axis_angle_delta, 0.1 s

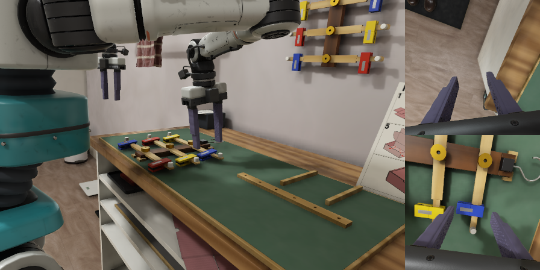R 462 -173 69, 13 -4 -99, 96 -25 14, 71. L 523 412 140, 0 0 -100, 24 -97 0, 54. Base. Camera -180 -663 279, 76 61 -23, 63 -78 4

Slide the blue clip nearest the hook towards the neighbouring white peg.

right position: 0.0 0.0 -0.5; rotation: -0.06 -1.00 -0.04 0.5
left position: 0.0 0.0 0.0
base: 0.0 0.0 0.0
